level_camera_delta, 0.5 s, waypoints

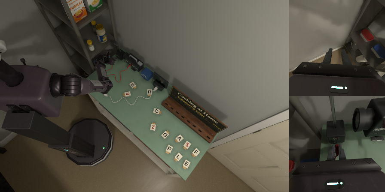R -236 1340 978, 49 68 55, 75 0 -66, 10. L -891 1272 824, -20 72 66, 96 -1 30, 30. Base. Camera 1389, 2 91 41, 100 -2 0

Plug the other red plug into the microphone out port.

R515499517501499499490 L499500499 B500500500
